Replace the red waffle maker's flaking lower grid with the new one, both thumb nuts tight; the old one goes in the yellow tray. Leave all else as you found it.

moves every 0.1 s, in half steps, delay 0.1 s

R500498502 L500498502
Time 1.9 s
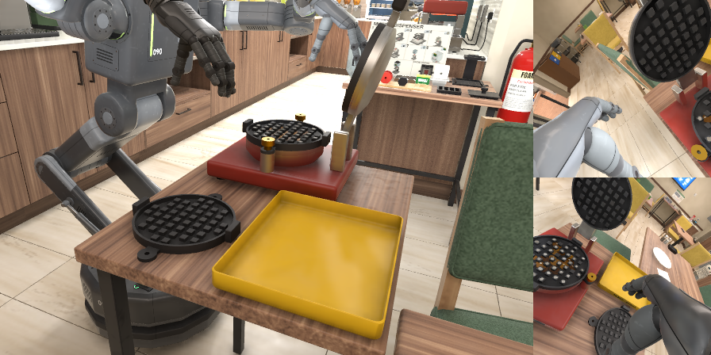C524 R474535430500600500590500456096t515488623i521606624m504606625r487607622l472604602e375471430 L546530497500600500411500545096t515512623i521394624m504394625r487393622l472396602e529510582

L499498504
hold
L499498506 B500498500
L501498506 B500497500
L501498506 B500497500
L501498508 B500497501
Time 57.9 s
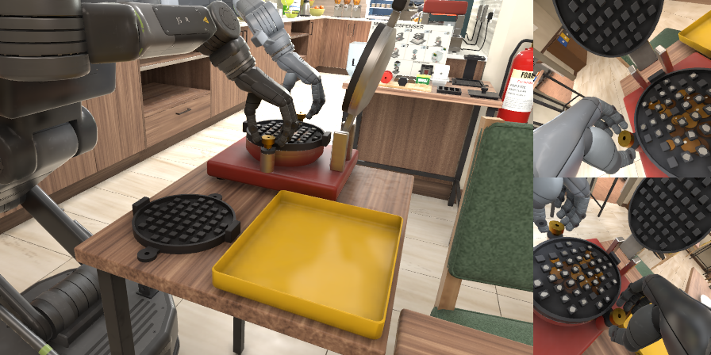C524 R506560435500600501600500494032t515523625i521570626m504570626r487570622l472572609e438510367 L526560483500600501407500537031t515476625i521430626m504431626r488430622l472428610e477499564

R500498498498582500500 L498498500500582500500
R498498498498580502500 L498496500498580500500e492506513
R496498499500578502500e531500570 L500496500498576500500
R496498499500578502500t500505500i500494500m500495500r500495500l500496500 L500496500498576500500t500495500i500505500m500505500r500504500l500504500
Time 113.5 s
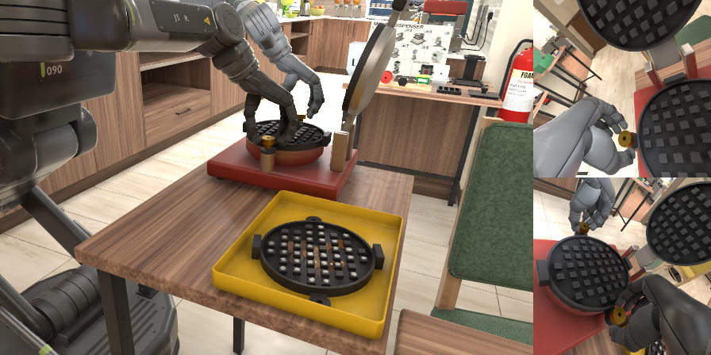C524 R506560435500600499593500537030t515524624i522569625m504569625r488570622l472573609e436505364 L526560483500600500400500494031t515476624i521430625m504431625r487430622l473428609e481508561

R498498500502422500500t500503500i499496500m500497500r500496500l501496500 L498498500502420500500t500497500i500503500m500504500r500505500l500503500e538496427
R498496500502420500500t500505500m500496500r500495500l501495500 L498500500502420500500t500495500i500504500m500505500r500506500l500504500
R498496500502418500500i500495500m500496500r500495500l500495500e517560523 L496498499502418502500i500504500m500505500r500506500l500505500e528480428
R498498500502424500500t500504500i501500500m500496500r500495500l500495500e523570536 L496498499502424502500t500501500i500504500m500505500r500505500l500505500e521462431
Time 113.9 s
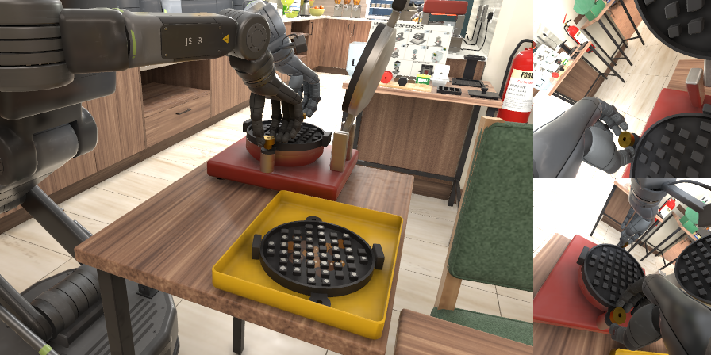C524 R506560435499600500557501582024t515527624i521567625m504566625r488566622l473569609e435512362 L526560483500600499421500439025t515474624i521434625m504435625r487434622l473431609e489507547

R496500499502438498500t500499500i500501500m500496500l500496500 L498496500502438500500i500504500l500504500e513460443
R496500499500464498500t501508498i499494499m500499500r500496500l500496500 L496498499502464500500t501495499i500501499m500501499r500504500l500505500
R498496500498504500500t502520494i499488497m500497499 L496496499500506502500t502483496i499506498m500503498
R496496499498542500500t501522493i500488496m500497498 L496496499500542502500t503473491i499512496m500506497
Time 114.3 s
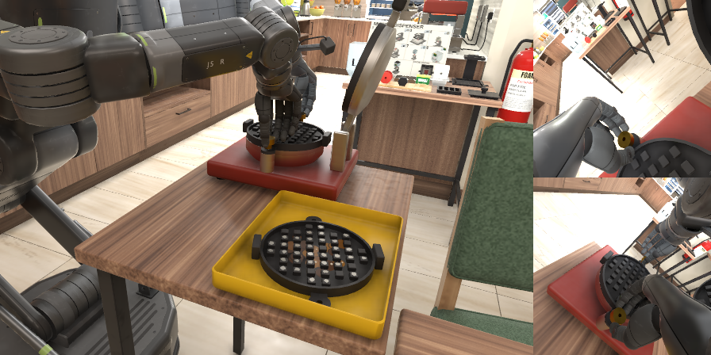C524 R506561435500600500525500597021t516529624i521565625m504564625r488561622l472563609e439521368 L526561483500600500447500415022t515473624i521436625m504437625r487439622l473437610e492501536

R498496500498570500500t501521493i500488496m500495498r500498500l500498500 L496496501500568500500t503471489i499515495m500508497e482490550
R498498500500584500500i499487496m500494498l500498500e480478470 L498496502500584500500i500517494m500509496l500501500
R498498500500588498500t503523492i499485496m501493498e487484482 L498496502500588500500t501473489m501510496r500501500
R500498500500586498500t504525490i498484495m501492497 L500496502500586500500i499517494
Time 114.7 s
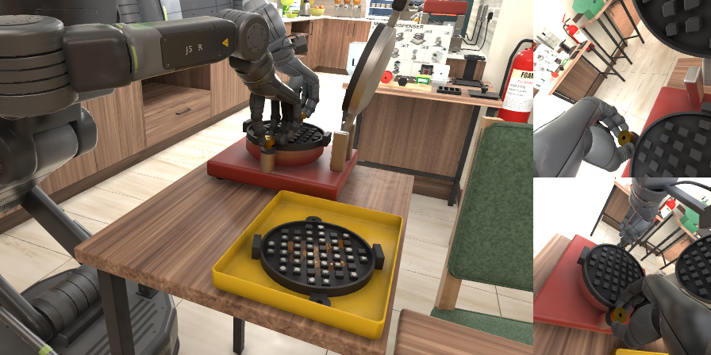C524 R506561435499600500569501572018t514531624i522565625m504564625r488559622l472561609e435517362 L526561483499600500412499452018t517469624i522436625m504437625r487441622l473439610e488499546

R500498498500588500500t504528489i498482494m501491497 L500496500500588498500t500473490m501509497
R500498498500594500500t505528489 L500496500500596498500
R500498498500600500500m500492497 L500496502500600500500
R500498498500598500500t503526490i499483494m500493497 L500496502498598500500t499475490i499516495e456514560
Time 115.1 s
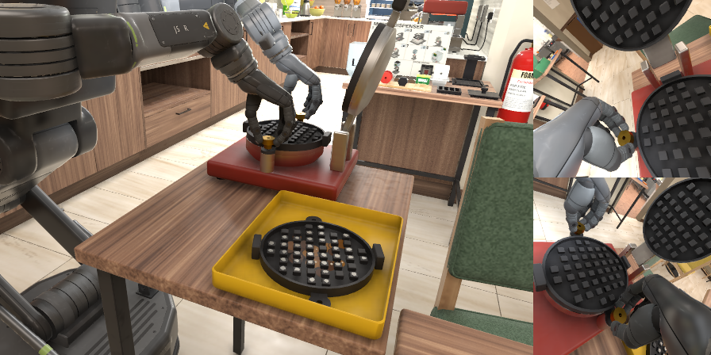C524 R506561435500600500599500515018t515531624i521565626m504563625r488559622l472561609e437514364 L526561483499600501401499516018t517469624i521436625m504437625r487441622l473439609e481502561

R500498498500592500500t503525491i500484495 L500498500498592500500t499476491i499515495m500508497
R499498496500586500500t502522492i500486496m500494498 L500498500498586500500t498478492
R499498496500582502500m500495498e534496568 L500498500498582500500t498479493i499514496
R498498498498580502500t502521493i498487496e531486572 L500496500498580498500t498480493
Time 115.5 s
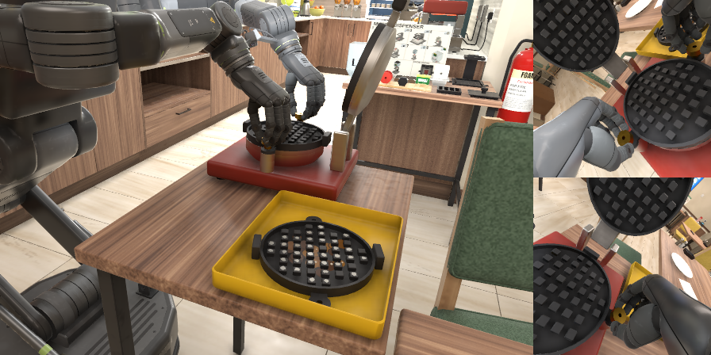C524 R506560435501600501587500451018t515530624i522564626m504563625r488559622l472561609e444513376 L526561483499600501431499573018t516469624i521436625m503437625r487441622l473439609e474505570

R498498498498582502500t502519494i498488496e528478577 L500496500498582498500m501507497
R498498498500584502500m501496498e524476579 L500498500500584500500t499481493i500513496e522528479
R497498495500586502500t502514496i500491497m501497499e520482578 L500496500500588500500t499483494i500511496e532542467
R496498497500578502500t501507498i500496499m500499499 L500498498498578500500t499492498i500505499m500503499
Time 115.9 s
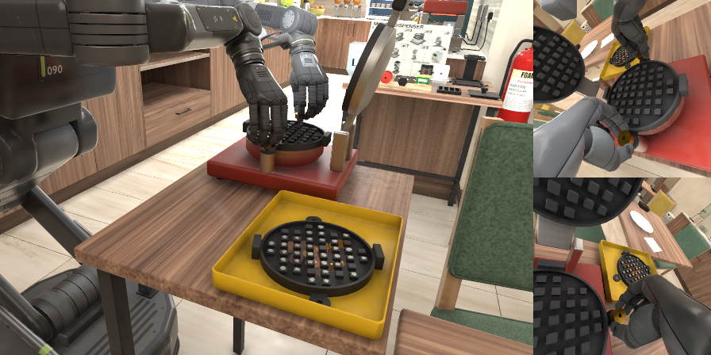C524 R506560435500600500544500410019t515530624i521564626m504563625r488559622l472561609e449510390 L526561483500600501484499599018t516470624i522436625m504437625r487441622l473439609e476508568

R496498497500560500500t500501500i500501500m499500500e509494554 L500496498498562500500t500501500i499500500m499500500
R496498497500536500500t500499500m499501500r500501500l500501500 L498496498500538500500i499499500m500499500r500499500l500499500
Rt500499500i500502500m500502500r500502500l500502500e501488518 L498498498500516500500t499501500i499498500m500498500r500498500l500498500
Rt501499499i500503500m500503500r500503500l500503500 Lt499501500i500498500m500497500r500497500l500497500
